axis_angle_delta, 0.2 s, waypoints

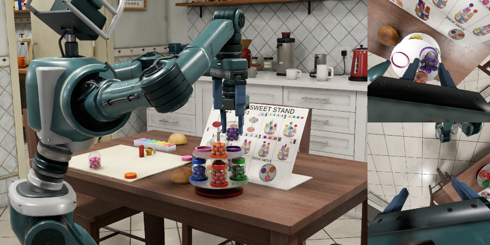R 339 -362 370, -1 0 -100, 0 100 0, 110. L 580 95 209, 1 0 -100, 69 -72 1, 49. Base. Camera -233 -1522 575, 36 92 -18, 93 -37 -2

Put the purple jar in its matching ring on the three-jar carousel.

right position: 0.0 0.0 0.1; rotation: -0.26 -0.95 -0.17 0.5
left position: 0.0 -0.1 0.0; rotation: -0.20 0.33 -0.92 0.1; gripper: 3.9
base: 0.0 0.0 0.0
